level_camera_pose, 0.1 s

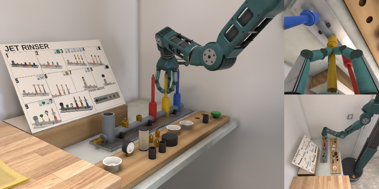R 107 275 1150, -2 100 1, -29 0 -96, 6, tips 0 -9 150, 10 6 150, -12 7 150. Base. Camera 382, 0 25 97, 100 0 0
R527569537498600501471500404006t500500500i500500500m500500500 B500500500

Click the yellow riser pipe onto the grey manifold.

R527569538498600501471500404038t500530477i463479465m538478465
